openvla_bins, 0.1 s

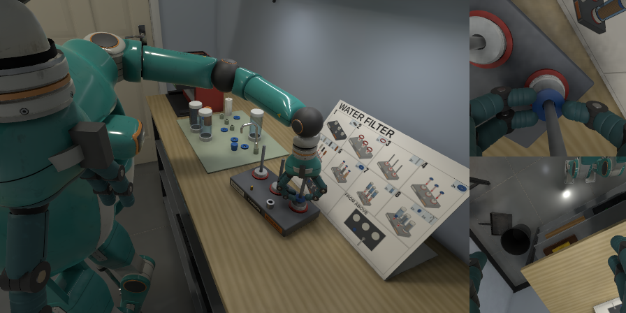R -142 87 255, -4 83 56, 4 -56 83, 126, tips 0 -75 146, 12 74 147, -12 74 147. L 181 118 748, 5 84 53, 96 10 -26, 22, tips 0 22 130, 12 -18 131, -12 -16 130. Base. Camera 571, 5 -83 -56

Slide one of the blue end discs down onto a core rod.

128 128 128 128 128 128 255 128 128 128 128 128 128 128 128 128 128 128 128 128 128 128 49 128 129 128 128 126 128 128 127 128 128 128 128
